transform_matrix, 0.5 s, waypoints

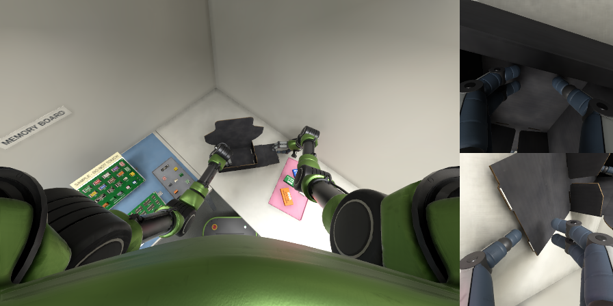R 576 -302 34, 12 72 -68, 11 67 73, 39, tips 0 -29 146, 12 27 147, -12 27 146. L 519 16 21, 2 -17 -98, 95 32 -3, 42, tips 0 30 145, 12 -29 146, -12 -29 147. Base. Head 0 63. Camera 94 -2 938, 45 0 -89, 0 -100 0
right matrix: -0.987 0.108 0.117 0.576 0.159 0.671 0.724 -0.302 0.000 0.734 -0.679 0.034; gripper: 0.039; thumb: 0.000 -0.029 0.146; index: 0.012 0.027 0.147; middle: -0.012 0.027 0.146
left matrix: -0.318 0.948 0.025 0.519 0.932 0.318 -0.174 0.016 -0.172 -0.032 -0.984 0.021; gripper: 0.042; thumb: 0.000 0.030 0.145; index: 0.012 -0.029 0.146; middle: -0.012 -0.029 0.147
base: 0.000 0.000 0.000
head: -0.001 1.099

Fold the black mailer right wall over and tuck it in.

right matrix: -0.986 0.113 0.121 0.575 0.166 0.676 0.718 -0.288 -0.001 0.728 -0.685 0.039; gripper: 0.041; thumb: 0.000 -0.030 0.146
left matrix: -0.324 0.946 0.025 0.517 0.930 0.323 -0.177 0.017 -0.176 -0.034 -0.984 0.011; gripper: 0.045; thumb: 0.000 0.033 0.147; index: 0.012 -0.031 0.148; middle: -0.012 -0.029 0.146
head: 0.002 1.099
